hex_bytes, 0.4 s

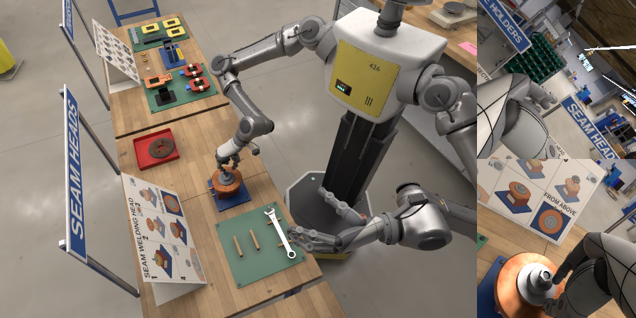R -106 985 698, 0 100 0, -98 0 -19, 12, tips 15 31 134, 16 71 136, 7 47 80, -11 44 71. L 115 586 295, -77 4 64, 64 -6 77, 104, tips 9 10 133, 25 -112 135, 7 -113 135, -11 -113 131. Base. Camera 1121, -5 80 60, 100 7 0

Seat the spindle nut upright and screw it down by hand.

8B1911812800800800E4D80080080080280D80B8008008008008008007FB7F57FD800800800000800800800800800800800800800800800800800800800
